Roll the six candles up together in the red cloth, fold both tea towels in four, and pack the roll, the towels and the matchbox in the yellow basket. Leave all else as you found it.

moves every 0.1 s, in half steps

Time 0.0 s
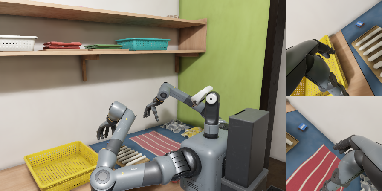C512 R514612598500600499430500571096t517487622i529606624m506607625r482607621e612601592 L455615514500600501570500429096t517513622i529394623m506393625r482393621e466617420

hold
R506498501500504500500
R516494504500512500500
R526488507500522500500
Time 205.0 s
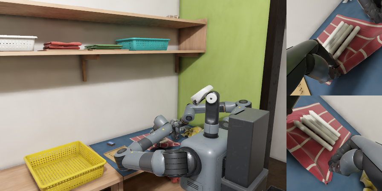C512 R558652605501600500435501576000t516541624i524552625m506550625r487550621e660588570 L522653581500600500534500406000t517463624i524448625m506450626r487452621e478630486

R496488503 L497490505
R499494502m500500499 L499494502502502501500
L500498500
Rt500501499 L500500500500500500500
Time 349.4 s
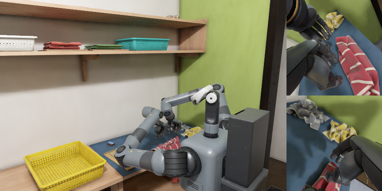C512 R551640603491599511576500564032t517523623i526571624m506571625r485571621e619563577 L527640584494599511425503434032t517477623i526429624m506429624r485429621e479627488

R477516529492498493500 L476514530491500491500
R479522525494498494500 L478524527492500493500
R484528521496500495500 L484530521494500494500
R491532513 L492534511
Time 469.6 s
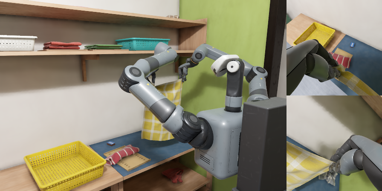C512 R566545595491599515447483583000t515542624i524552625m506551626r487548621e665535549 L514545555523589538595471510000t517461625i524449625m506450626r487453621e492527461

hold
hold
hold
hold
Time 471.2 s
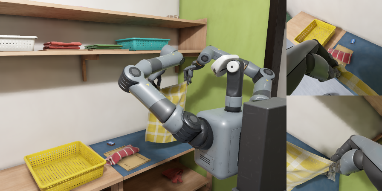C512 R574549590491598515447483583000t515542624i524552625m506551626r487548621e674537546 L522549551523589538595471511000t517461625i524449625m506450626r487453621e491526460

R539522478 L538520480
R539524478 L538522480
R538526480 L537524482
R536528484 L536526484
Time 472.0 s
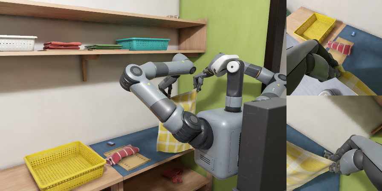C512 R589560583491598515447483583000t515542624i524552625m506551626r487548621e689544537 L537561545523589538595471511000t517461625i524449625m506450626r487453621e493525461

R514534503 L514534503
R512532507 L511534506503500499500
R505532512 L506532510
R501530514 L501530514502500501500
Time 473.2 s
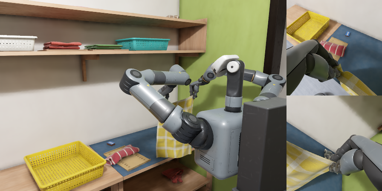C512 R585575596491599514447483583000t515542624i524552625m506551626r487548621e687546541 L533575558522588542595472509000t517461625i524449625m506450626r487453621e492530468

R475498534 L473500533
R475498534 L473500533
R473498533 L473498533503500499500e501502507
R474498531 L474496531
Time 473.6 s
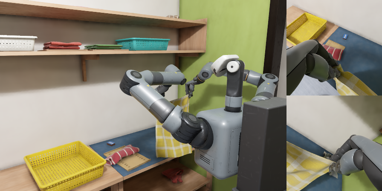C512 R579574604491599514447483583000t515542624i524552625m506551626r487548621e680545546 L527574566522587543595471509000t517461625i524449625m506450626r487453621e492532471

R484500521 L483498518502500501500
R494500506
L501498498
hold
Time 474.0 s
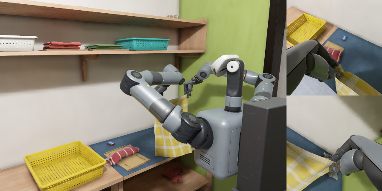C512 R577574606491599514447483583000t515542624i524552625m506551626r487548621e678545548 L526574567522587543596472508000t517461625i524449625m506450626r487453621e492532472

hold
hold
R487500516 L485500515
R477502529 L476502528
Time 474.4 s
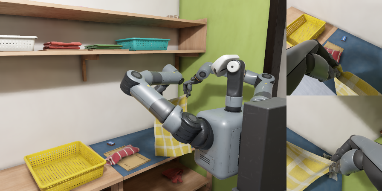C512 R576574608491599514448483583000t515542624i524552625m506551626r487548621e677545549 L524574569522587544596472508000t517461625i524449625m506450626r487453621e492532472

R472506535 L470508534
R472510535 L470510534502500501500
R474514531 L474512531
R477516529 L477516526
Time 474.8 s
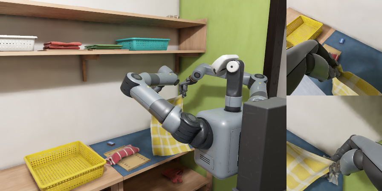C512 R570577615491599514447483583000t515542624i524552625m506551626r487548621e669546553 L518577576522587544596472508000t517461625i524449625m506450626r487453621e492535475

R480518528 L477518526503500499500
R480522528 L478524527
R481528526e476502510 L479528525502500501500e503508511
R481532526 L479530525
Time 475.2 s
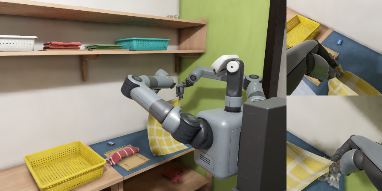C512 R565582621491599514447483583000t515542624i524552625m506551626r487548621e664547556 L514582582522587545596472508000t517461625i524449625m506450626r487453621e492538478

R482532524 L482532524502500501500
R482536524 L482536524504500502500
R481538526 L480538523
R481538526 L479538525
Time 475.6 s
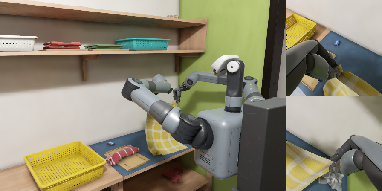C512 R561590627491599514448483583000t515542624i524552625m506551626r487548621e659550559 L509590588521586546596472508000t517461625i524449625m506450626r487453621e492541482

R481540526 L479542525503500499500
R480542528 L479542525
R479542530 L479542525
R479542530 L478542527502500501500e506518519
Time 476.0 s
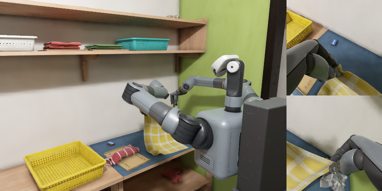C512 R556600633491599514448483583000t515542624i524552625m506551626r487548621e652554561 L505600594522586547596472507000t517461625i524449625m506450626r487453621e492547486

R479542530 L477540529e506518519
R477540529 L477540529502500501500e506522519
R477540529 L477540529e507524520
R480538528 L477540529502500501500
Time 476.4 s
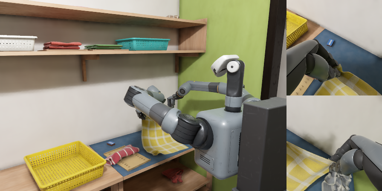C512 R551609639491599514448483583000t515542624i524552625m506551626r487548621e644560564 L500609601521585548596472507000t517461625i524449625m506450626r487453621e493551490

R481534526 L478534527
R481532526 L480532523
R483530523 L481528522503500499500
R485524519 L482526520
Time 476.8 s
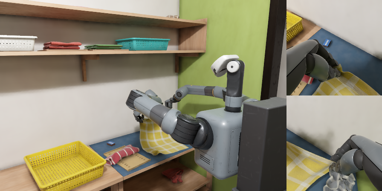C512 R547616645491599514447483583000t515542624i524552625m506551626r487548621e637565565 L496616606521585549596472506000t517461625i524449625m506450626r487453621e495557494

R487520516 L486520517502500501500
R490516515 L489516512
R494510511 L493512508502500501500
R495506504 L495506504
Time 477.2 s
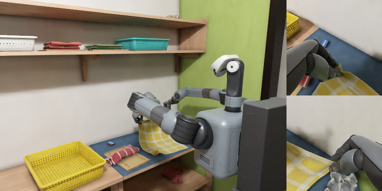C512 R545619647491599514448483583000t515542624i524552625m506551626r487548621e632569565 L494619609521584549596472506000t517461625i524449625m506450626r487453621e496560496

R499502502 L497502501502500501500
hold
R500500500
hold
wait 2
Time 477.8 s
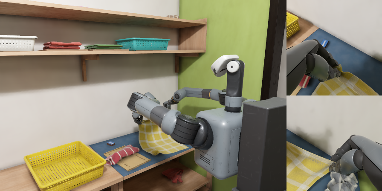C512 R545619648491598514448483583000t515542624i524552625m506551626r487548621e631569565 L493619609521584550596473506000t517461625i524449625m506450626r487453621e496560497

hold
R502500496 L499500497498500499500
R504502493 L501502494496500500500
R507502488 L507504488496500500500
R510504482 L511506481496500500500
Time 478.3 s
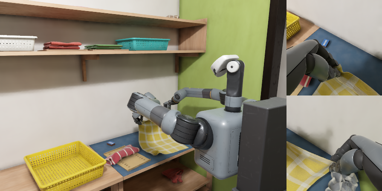C512 R546620646491599514448483583000t515542624i524552625m506551626r487548621e633569565 L494620608521585548596473507000t517461625i524449625m506450626r487453621e496560496

R512506475 L509510475496500500500e492488489
R515508469 L512512470494500499500
R516508467 L516514467494500499500
R518510464 L515514465494500499500
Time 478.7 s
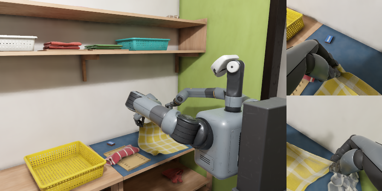C512 R548622640490598515448482583000t515542624i524552625m506551626r487548621e640566565 L497623602521587545596472508000t517461625i524449625m506450626r487453621e494558494

R518512460 L514518462495500497500
R518514460 L515518460495498497500
R519516458 L518518460492498498500
R521520457499500497500 L517518461490500497500
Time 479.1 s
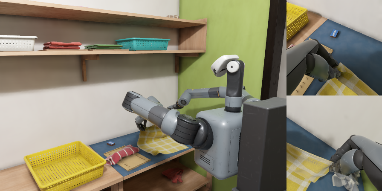C512 R552625631490598515448482583000t515542624i524552625m506551626r487548621e647563564 L500627593522588541595471510000t517461625i524449625m506450626r487453621e491558490

R521520457 L517520461491500495500
R520520456496500498500 L515520460493498496500e490494485
R520522456 L514522462493498496500e492494489
R520522459496500498500 L515520465491498495500e492498489
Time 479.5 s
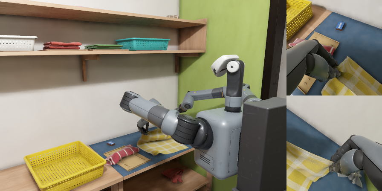C512 R556629623492599514448484584000t515542624i524552625m506551626r487548621e654561563 L504631586524590537594469512000t517461625i524449625m506450626r487453621e488557487

R519524460 L518522464491498495500e492500489
R518526462496500498500 L517522466493498496500
R519526465 L513522468493498496500
R517526466496498498500e514496496 L514522471493498496500
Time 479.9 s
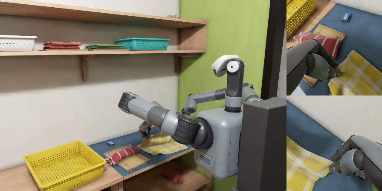C512 R561635613493599512447486584000t515542624i524552625m506551626r487548621e658561562 L507636577527591532593467516000t517461625i524449625m506450626r487453621e487557485

R517526468 L515522472495500497500
R515522472496500498500 L514522474495500497500
R513522475 L513520477497498496500
R512520479 L511516481497498496500
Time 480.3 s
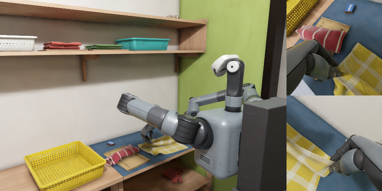C512 R564640606494599510447488584000t515542624i524552625m506551626r487548621e660561561 L511641572529591529592465517000t517461625i524449625m506450626r487453621e485559483

R511518483497500496500 L509514484496498498500
R509516487 L507512488496498498500
R505510491496500498500 L505510491495500497500
R503506495 L503506495495500497500
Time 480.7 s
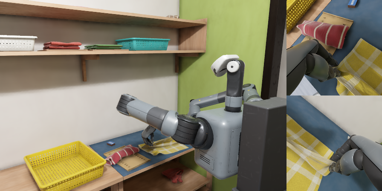C512 R566644603495600508447491584000t515542624i524552625m506551626r487548621e661561561 L512644569531591527591464519000t517461625i524449625m506450626r487453621e485560483

hold
hold
hold
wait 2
Re494486499
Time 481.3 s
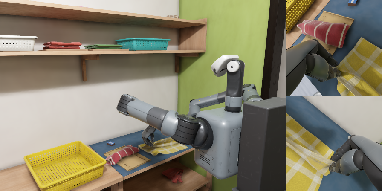C512 R566644603495600507447491584000t515542624i524552625m506551626r487548621e661561561 L512644568531591526591463520000t517461624i524449625m506450626r487453621e485560484

R501500498e481464497
Re475456495
Re469454494
Re465452492
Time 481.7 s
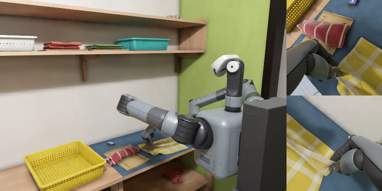C512 R567644603495600507447491584000t515542624i524552625m506551626r487548621e656553560 L512644568531591526591463520000t517461624i524449625m506450626r487453621e485560484

Re462452490
R500500500e458454489
Re456454485
R498498499e452456483
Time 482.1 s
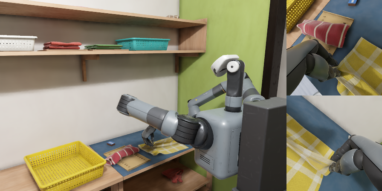C512 R567645603495600507447491584000t515542624i524552625m506551626r487548621e647543558 L512644568531591526591463520000t517461624i524449625m506450626r487453621e485560484

Re449456481
R502502496504500502500e457466483 L501502498502502496500
R507506492512502507500e488490493 L502506496504504493500
R510510485518502510500 L502510492506506494500
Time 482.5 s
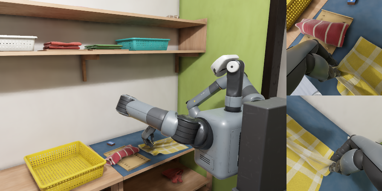C512 R567645603494599510447489584000t515542624i524552625m506551626r487548621e640536555 L513645568533591526590462519000t517461624i524449625m506450626r487453621e484560482

R512514482519504511500 L506514489507506492500
R513518477520504513500 L508518486505506491500
R513522473520504513500 L508522486505506491500e489502483
R511520476518502510500 L507522488506506494500e492502486
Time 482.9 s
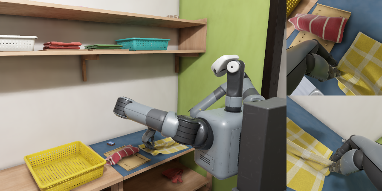C512 R570649598485595526452470583000t515542624i524552625m506551626r487548621e648544558 L514649566540587529588455512000t517461624i524449625m506450626r487453621e482562478

R509514484512502507500 L505514491505504496500
R505512487507502504500e499514506 L504510493502502496500
R491526467500498504500e425478495 L503508495502502496500
R490530465501498503500e336438467 L503510495502502496500
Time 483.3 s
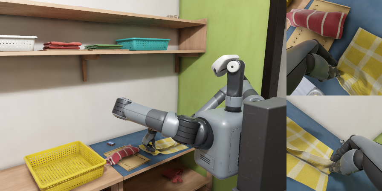C512 R570653593481593530454464581000t515541624i524552625m506551625r487548621e643545559 L516651564543585530588452509000t517461624i524449625m506450626r487453621e480563477

R506504497511504501500e310428434 L499512493502502496500
R515490510515506501500e371464445 L501516489503504495500
R511494504511504501500e445494475 L506516489503504495500
Re485502494 L509510496
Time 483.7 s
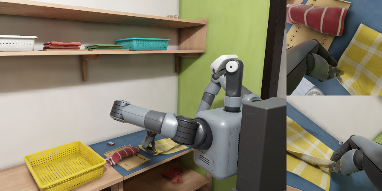C512 R571653593480590538456457579000t515541624i524552625m506551625r487548621e615537550 L516655562547583530586449506000t516461624i524449625m506450626r487453621e479565475

R504502502500502500500
R500502500
hold
R498500499
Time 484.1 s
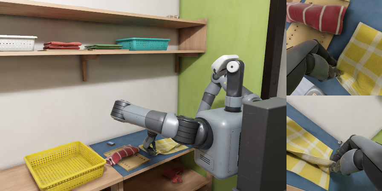C512 R572654593481590538457457579000t515541624i524552625m506551625r487548621e615537550 L516655562547583530586449506000t516461624i524449625m506450626r487453621e479565475

hold
hold
hold
hold
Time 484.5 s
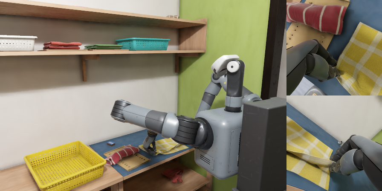C512 R572654593481590538457457579000t515541624i524552625m506551625r487548621e615537550 L516655562547583530586449506000t516461624i524449625m506450626r487453621e479565475

R501502498496498498500 L499502497501502498500
R503506499491496495500 L502506496502504496500
R503512499489496494500e511500504 L502510496503504495500
R501518494489496494500e524508515 L503512495503504495500
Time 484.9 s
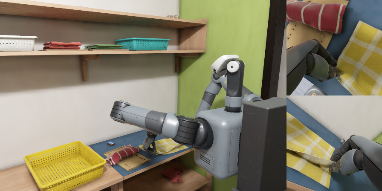C512 R572655592482593533454463580000t515541624i524552625m506551625r487548621e616536550 L517656562550581530585447503000t516461624i524449625m506450626r487453621e479566474

R499526486489494496500e582536545 L504512493503504495500
R505520496490494497500e641556559 L505512496503504495500
R511510508493496496500e614544538 L504510497502504496500
R510504508493496496500e555518512 L504506497502504496500
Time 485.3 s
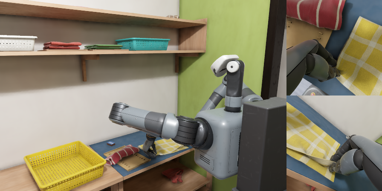C512 R573660591485595526450470581000t515542624i524552625m506551626r487548621e637545559 L517659561553579530583444499000t516461624i524449625m506450626r487453621e478567472

R500502500 L499504497502502496500
hold
L498498499
hold
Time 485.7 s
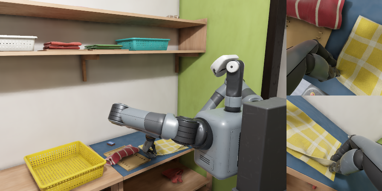C512 R573660591485596524449472581000t515542624i524552625m506551626r487548621e639545559 L517659561555578530582443498000t516461624i524449625m506450626r487453621e477567472

hold
hold
hold
Rt503513495i499493497m500497497r500504500 Lt502486495i499508497m500503497r500496500
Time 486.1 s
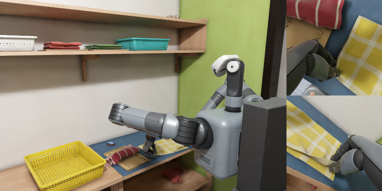C512 R573660591485596524449472581000t515542624i524552625m506551626r487548621e639545559 L517659561555578530582443498000t516461624i524449625m506450626r487453621e477567472

Rt502499498i500504499m500506499r499510500 Lt501498498i500495501m500495499r499493499
Rt502489499i501511500m500512500r499513500 Lt500508499i501493499m500488500r499489500
Rt502486500i501513500m500512500r499509500 Lt500510499i501488500m500488499r499487501
Ri501510500m500509500r499509500 Li501489499r499491500
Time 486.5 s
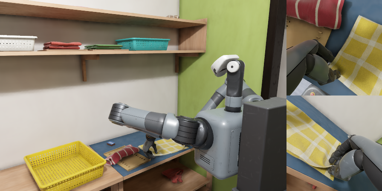C512 R573660591485596524449472581007t517536623i525559625m506560625r486558621e639545559 L517659561555578530582443498004t517464623i524444625m506442625r487444621e477567472

Ri500504499m500503499 Li500495500m500497500
Rt500499500 Lt500501501r500498500
hold
L500502500
hold
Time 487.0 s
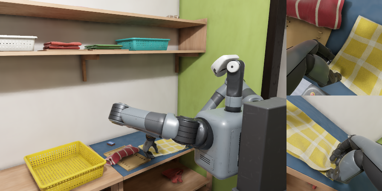C512 R573660591485596524449472581020t517528624i525565624m506565624r486565621e639545559 L517659561554578530582443498016t516470624i525437625m506437624r486438621e477567472

Lr500498501
hold
Lm500499500
hold
Lr500497500
R504502497 L499502497
R506504494e519508503 L497502494r500497501
R509504491e533516507 L495502488501500498500
R511504488500498500500e544522508 L494500483501498498500r500497501
